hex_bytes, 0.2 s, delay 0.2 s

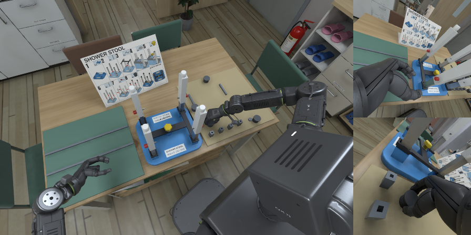R 207 911 452, 0 100 0, -100 0 -2, 29, tips 13 17 104, 20 59 105, 6 58 106, -8 34 54, -18 33 49. L -249 686 158, 86 44 26, 44 -39 -81, 36, tips 13 -15 104, 19 -63 106, 5 -64 105, -8 -34 55, -18 -33 50. Base. Camera 1683, 2 88 47, 100 -2 0

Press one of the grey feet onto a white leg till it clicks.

85E8BE5C87D5821803D5C80280E7FA8007F47FE7F47E87F67F48007F78008008008008008008008008008D4800800800800800800800800800800800800800800800800800800
